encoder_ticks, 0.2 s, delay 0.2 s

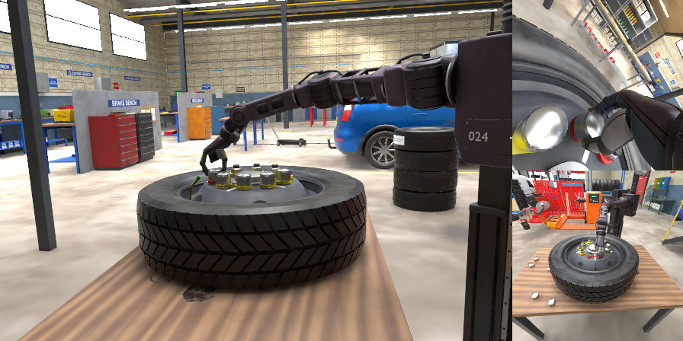R joints 76 98 -100 47 101 -36 -5, 233 -781 244, -12 -12 -99, 67 -75 1, 36, tips 13 15 105, 20 65 105, 5 62 104, -8 36 47, -18 35 43. Torso joints 695. Base. Camera 870 333 463, -57 -80 -17, -81 58 -3
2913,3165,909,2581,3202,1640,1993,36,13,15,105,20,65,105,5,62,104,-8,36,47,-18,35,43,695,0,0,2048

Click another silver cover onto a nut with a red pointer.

2910,3136,838,2540,3299,1681,1948,20,16,47,94,18,46,101,5,49,101,-8,36,47,-17,34,43,695,0,0,2048
